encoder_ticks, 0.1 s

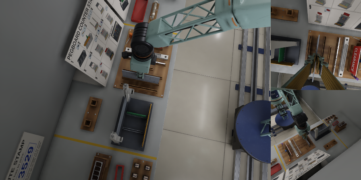R joints -2 65 67 0 48 1, 1021 27 99, 0 0 -100, 0 -100 0, 3. Torso joints 262. Camera 958 441 1096, 7 -31 -95, -98 -22 0
2030,2787,2807,2049,2594,2062,3,262

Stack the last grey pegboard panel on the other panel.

2030,2771,2806,2049,2613,2063,0,263
